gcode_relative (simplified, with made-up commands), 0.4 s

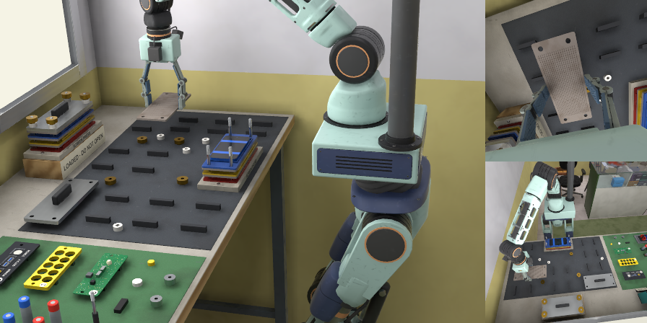R 579 -192 98, 1 -1 -100, -100 -2 -1, 83. Base. Camera -194 1584 776, 27 -87 -41, -96 -28 -5

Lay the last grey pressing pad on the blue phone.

G91 G1 X-72.2 Y54.2 Z15.6 A0.0 B0.0 C0.0 S73.6
